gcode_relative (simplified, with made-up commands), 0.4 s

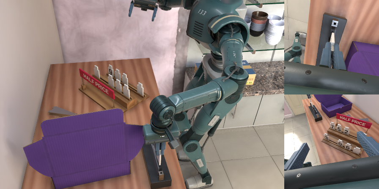R 377 -118 327, 32 85 -43, 95 -29 14, 110. L 423 633 150, 0 -6 -100, 100 4 -1, 5. Base. Camera 578 1291 925, -11 -78 -61, -99 14 0

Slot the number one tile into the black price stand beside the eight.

T2 G91 G1 X0.7 Y-0.1 Z-10.2 A-0.3 B0.0 C0.0 S0.1
